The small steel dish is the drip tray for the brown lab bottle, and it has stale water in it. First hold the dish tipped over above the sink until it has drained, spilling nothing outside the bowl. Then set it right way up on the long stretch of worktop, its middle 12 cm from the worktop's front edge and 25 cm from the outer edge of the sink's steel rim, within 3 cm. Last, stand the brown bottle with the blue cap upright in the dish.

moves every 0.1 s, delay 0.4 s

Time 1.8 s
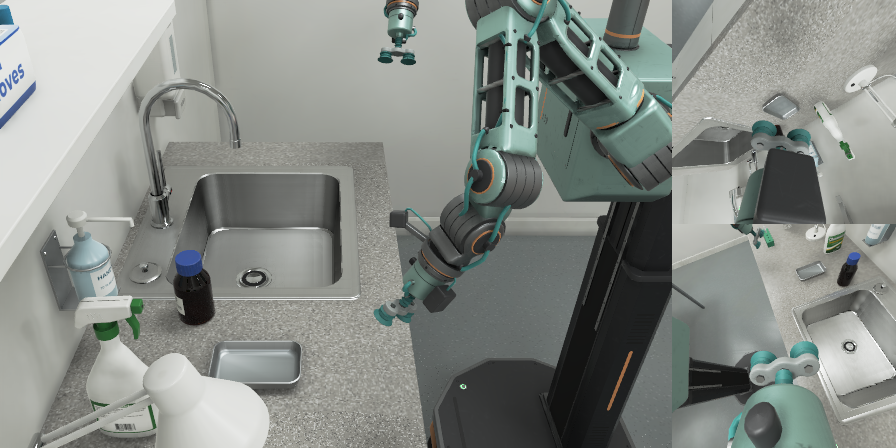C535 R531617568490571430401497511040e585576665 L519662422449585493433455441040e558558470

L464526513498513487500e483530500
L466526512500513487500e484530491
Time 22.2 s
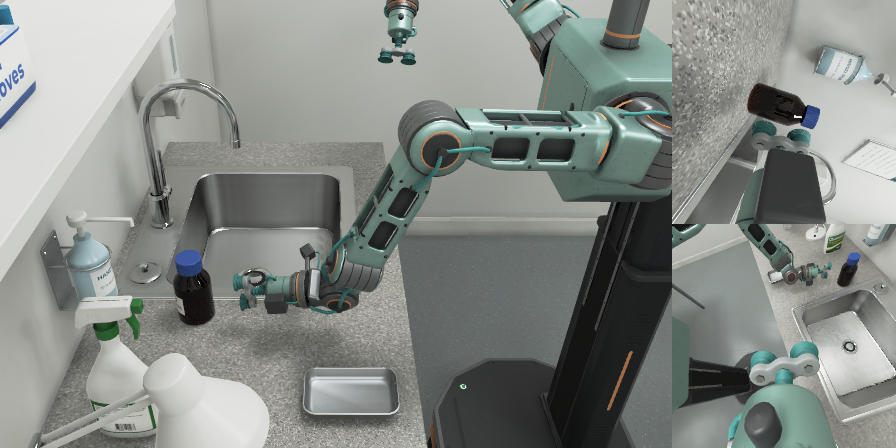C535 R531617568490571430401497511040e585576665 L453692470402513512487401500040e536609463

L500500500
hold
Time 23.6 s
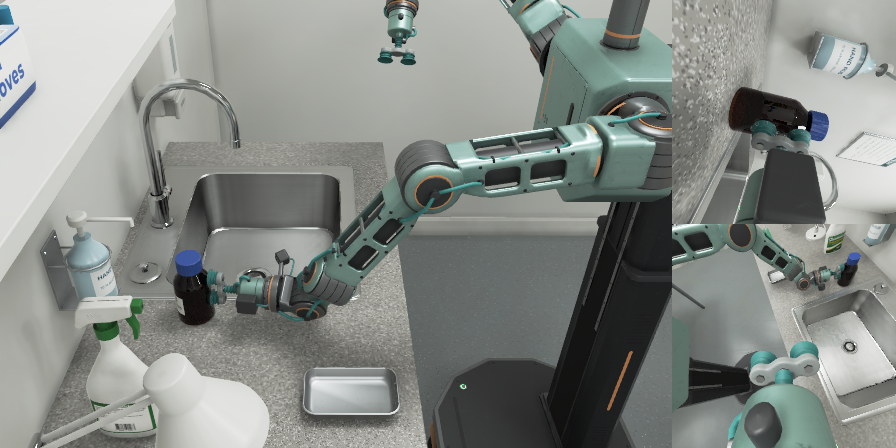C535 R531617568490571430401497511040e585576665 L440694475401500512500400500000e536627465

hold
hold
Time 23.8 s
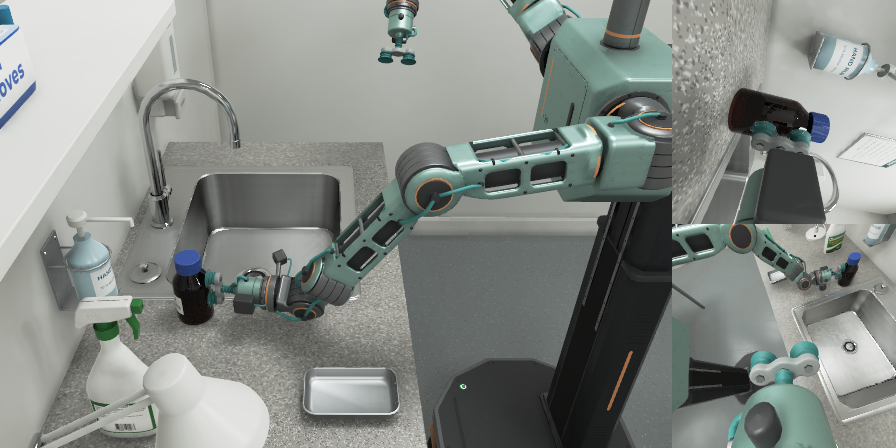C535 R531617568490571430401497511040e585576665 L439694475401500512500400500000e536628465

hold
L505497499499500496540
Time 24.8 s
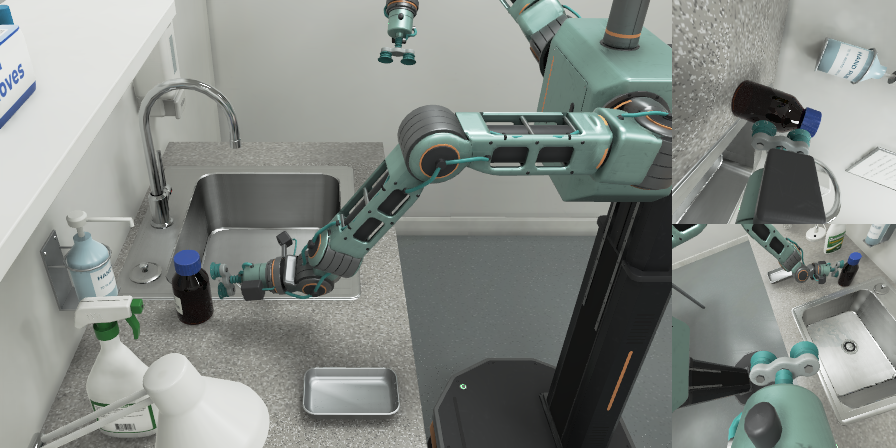C535 R531617568490571430401497511040e585576665 L444688475403524510476403501040e536611463

L499481501498498478500
L496484501498498478500
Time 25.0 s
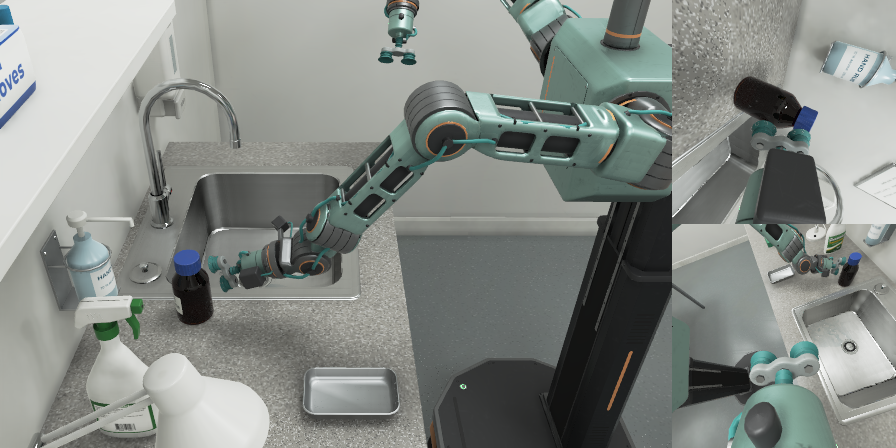C535 R531617568490571430401497511040e585576665 L445684475409539509461408503040e538601462

L492487501498498478500
L487491501498498477500
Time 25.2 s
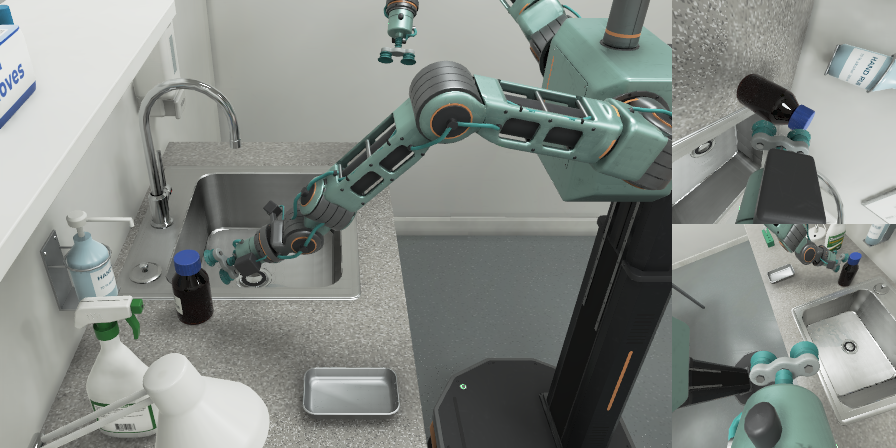C535 R531617568490571430401497511040e585576665 L444680475416554507446416503040e539594463

L483494502498498478500
L484497502499498483500
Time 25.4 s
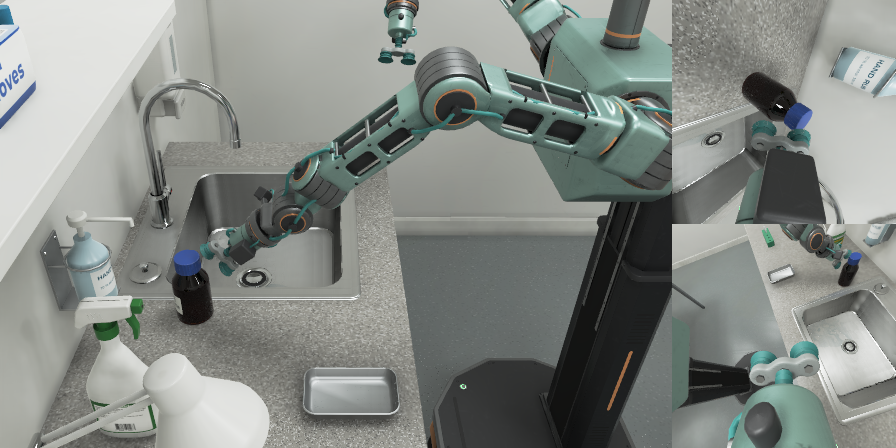C535 R531617568490571430401497511040e585576665 L444676476426567505434425503040e540589464

L488500502499499488500
L494500500499500493500
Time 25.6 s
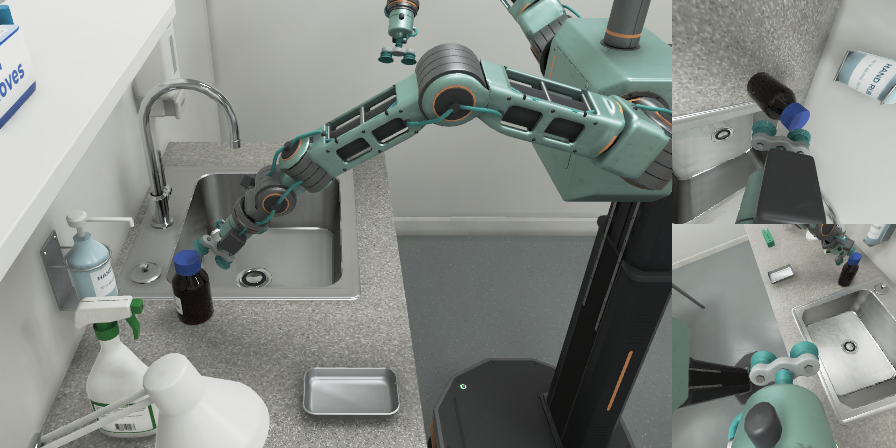C535 R531617568490571430401497511040e585576665 L442674476437578503422437503040e540589466

L498500500500500498500
L500499500
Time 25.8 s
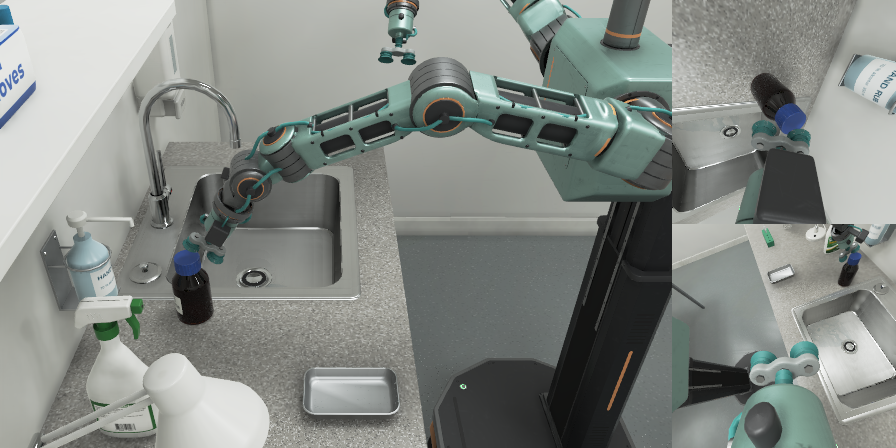C535 R531617568490571430401497511040e585576665 L438673476450587502413450502040e538595470

hold
hold
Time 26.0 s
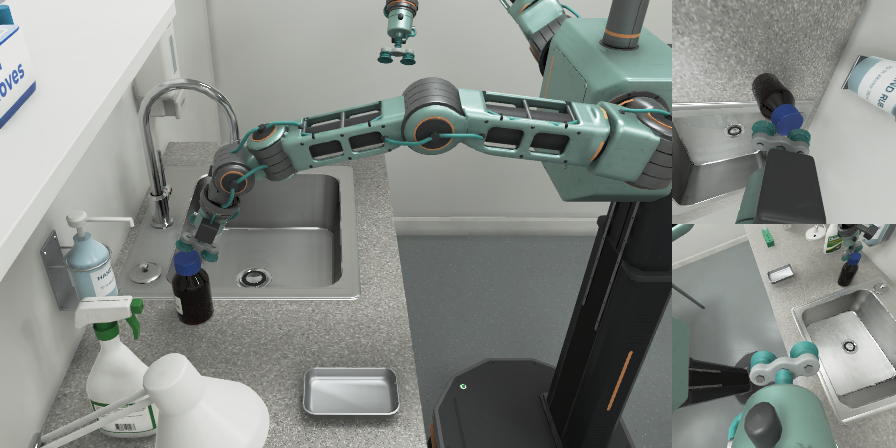C535 R531617568490571430401497511040e585576665 L436673476457590501410457502040e536604473

L500506500
L501511500500500500460
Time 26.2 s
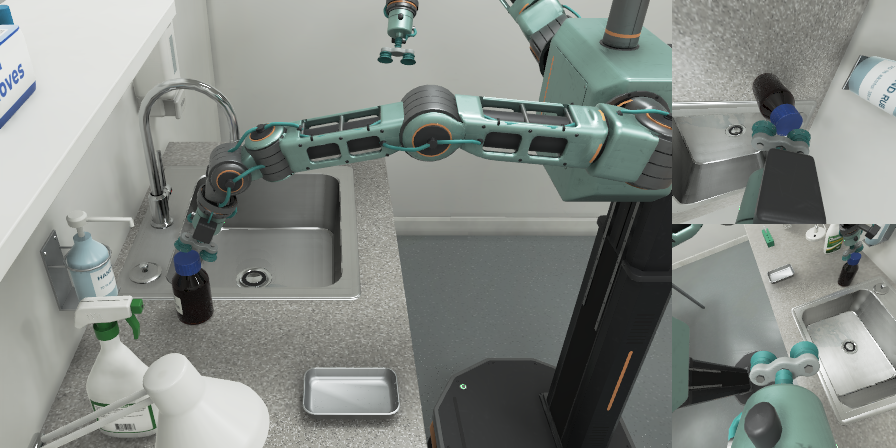C535 R531617568490571430401497511040e585576665 L435673476458591501409458502040e536607474

L501512500
L501510499
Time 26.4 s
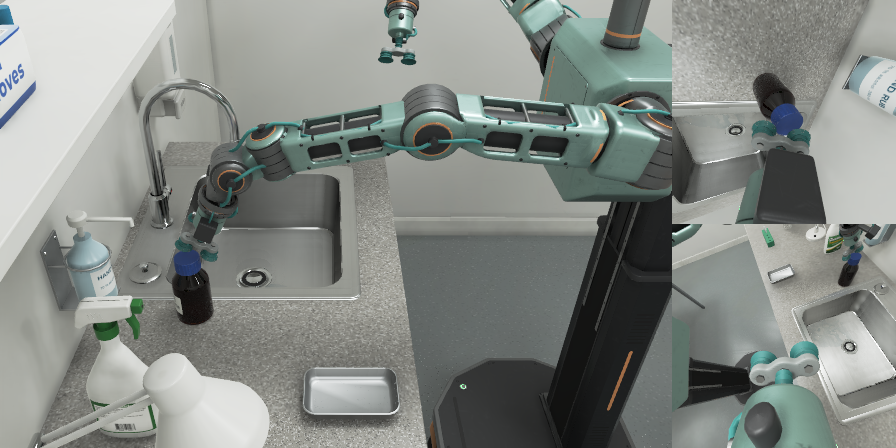C535 R531617568490571430401497511040e585576665 L436673476458591501409458502040e536607474

L503507500500500499500
L505506500500500497500
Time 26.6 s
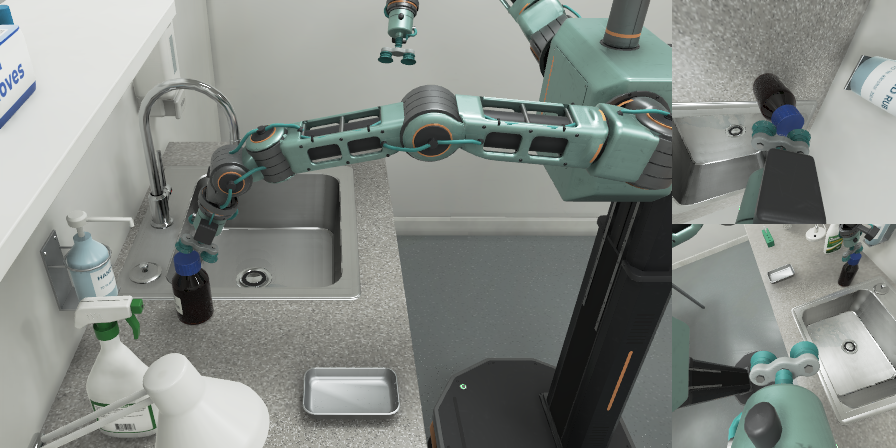C535 R531617568490571430401497511040e585576665 L436675476458591501409458502040e536608474

L506504500500500496500
L507502500500500495500
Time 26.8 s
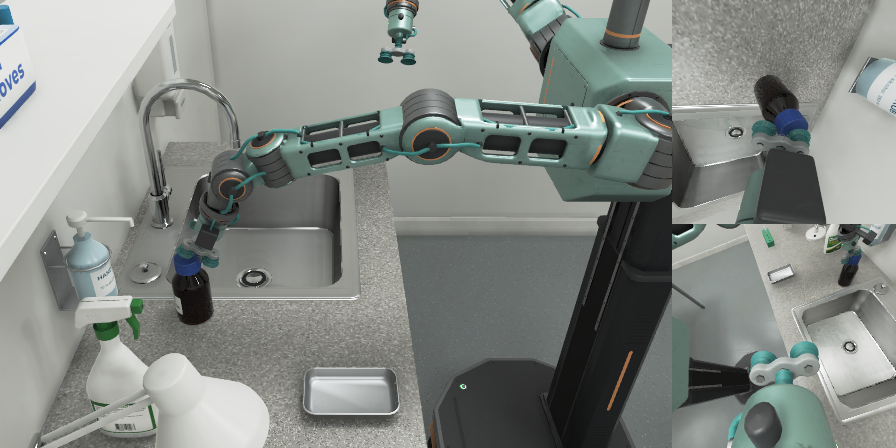C535 R531617568490571430401497511040e585576665 L436677476458591501409458502000e536609474

L508501499499500494500
L508501499499500494500
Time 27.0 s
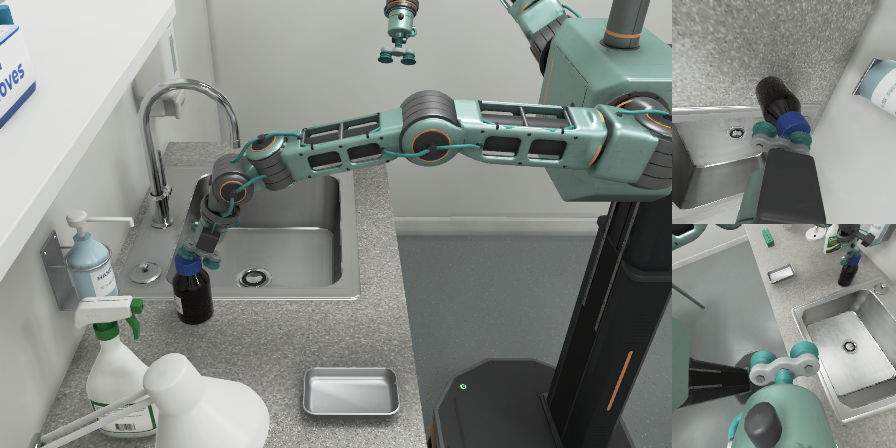C535 R531617568490571430401497511040e585576665 L437678476459591501409459502000e536610473

L509501500500500494500
L509500500500500494500
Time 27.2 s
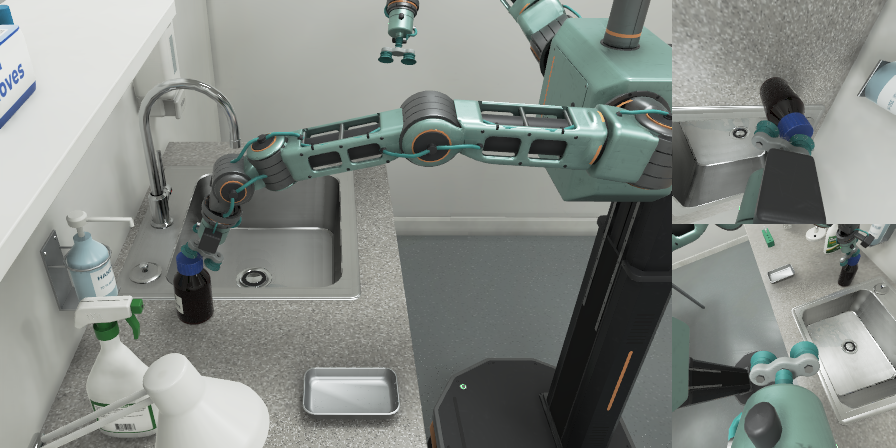C535 R531617568490571430401497511040e585576665 L438679476462592501408462502000e536610474

L507500500500500495500
L505500500500500497500
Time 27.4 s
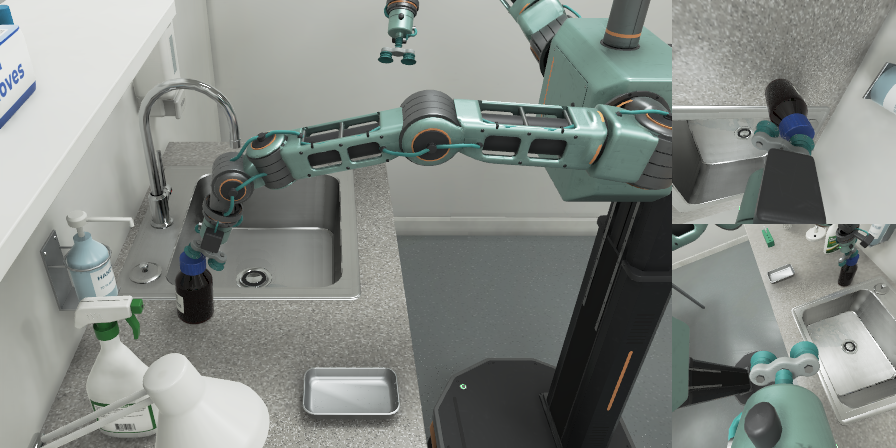C535 R531617568490571430401497511040e585576665 L440679476466594500406466502000e536610474

L503501500500500498500
hold
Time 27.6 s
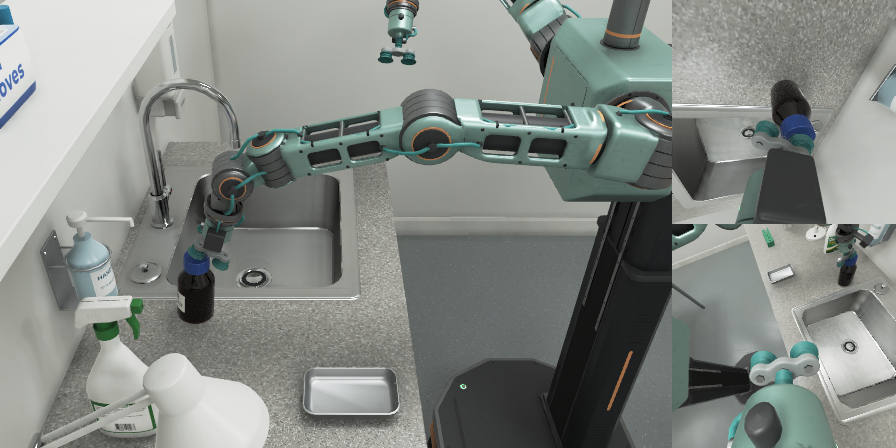C535 R531617568490571430401497511040e585576665 L442679476470595501405470502000e536609474

hold
hold
